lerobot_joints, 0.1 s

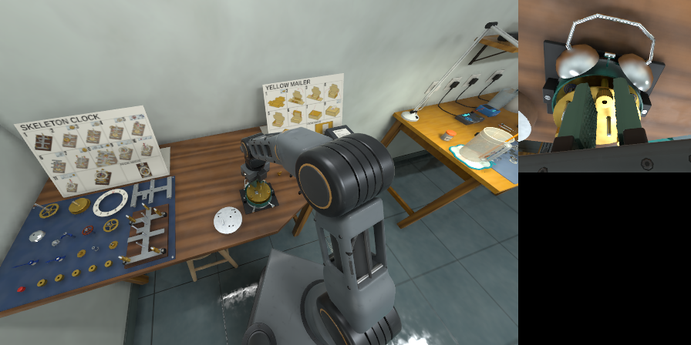R joints -44 28 101 0 51 168, 394 320 72, 0 0 -100, 83 -56 0, 20. Torso joints 472. Base. Head 17 52. Camera 12 189 643, 59 18 -79, 29 -96 0
{"j1.pos": -43.8, "j2.pos": 28.0, "j3.pos": 101.4, "j4.pos": 0.1, "j5.pos": 50.7, "j6.pos": 167.7, "grip.pos": 21, "t1.pos": 472.5, "forward.pos": 0.0, "left.pos": 0.0, "turn_left.pos": 0.0, "pan.pos": 17.0, "tilt.pos": 52.1}

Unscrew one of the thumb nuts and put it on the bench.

{"j1.pos": -43.8, "j2.pos": 28.0, "j3.pos": 101.4, "j4.pos": 0.1, "j5.pos": 50.6, "j6.pos": 167.7, "grip.pos": 2, "t1.pos": 472.5, "forward.pos": 0.0, "left.pos": 0.0, "turn_left.pos": 0.0, "pan.pos": 17.0, "tilt.pos": 52.1}
